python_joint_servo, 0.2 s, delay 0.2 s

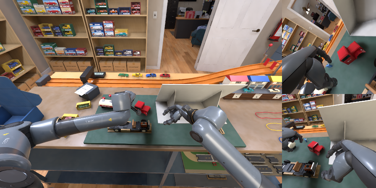R joints 23 37 -38 122 39 -62 71, 522 12 143, -15 65 -74, 99 9 -11, 25, tips 17 18 124, 26 75 125, 6 44 75, -13 40 66. L joints 27 62 -47 122 10 -75 59, 577 241 120, 19 29 -94, -98 4 -19, 31, tips 17 -14 123, 26 -79 125, 6 -44 75, -13 -40 66. Torso joints 712. Base. Camera 131 25 616, 73 23 -65, 29 -96 0
right.servo_j([0.406, 0.645, -0.666, 2.134, 0.682, -1.080, 1.242])
right.gripper.move(0.025)
right.move_thumb(0.017, 0.018, 0.124)
right.move_index(0.026, 0.075, 0.125)
right.move_middle(0.006, 0.044, 0.075)
right.move_ring(-0.013, 0.040, 0.066)
left.servo_j([0.467, 1.078, -0.829, 2.125, 0.178, -1.309, 1.022])
left.gripper.move(0.031)
left.move_thumb(0.017, -0.014, 0.123)
left.move_index(0.026, -0.079, 0.125)
left.move_middle(0.006, -0.044, 0.075)
left.move_ring(-0.013, -0.040, 0.066)
torso.move(0.712)
base.move(0.000, 0.000, 0.000)

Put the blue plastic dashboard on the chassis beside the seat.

right.servo_j([0.405, 0.645, -0.666, 2.133, 0.682, -1.079, 1.242])
right.move_index(0.027, 0.075, 0.125)
right.move_middle(0.006, 0.044, 0.074)
left.servo_j([0.631, 0.837, -0.789, 1.769, 0.239, -1.600, 1.249])
left.move_thumb(0.017, -0.015, 0.123)
torso.move(0.713)
